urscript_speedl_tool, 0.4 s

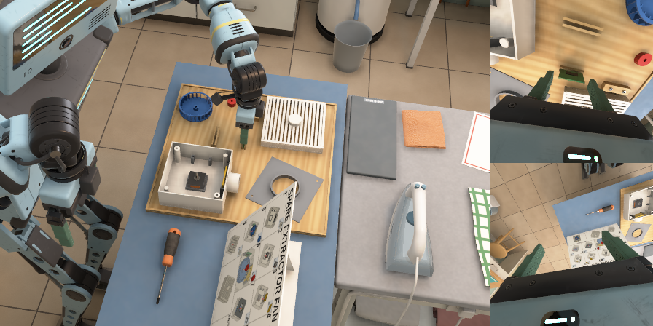R -242 905 581, 0 100 0, 21 0 98, 110. L 55 1368 1157, -1 100 1, 14 -1 99, 66. Base. Camera 1434, 3 80 60, 100 -4 0

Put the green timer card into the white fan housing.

speedl(in_tool([0.000, 0.000, 0.000, 0.00, 0.00, 0.00]), a=5) # right
rq_move(0) # right
speedl(in_tool([0.000, 0.000, 0.023, 0.00, 0.00, 0.00]), a=5) # left
rq_move(102) # left
set_base([0.000, 0.000, 0.000])
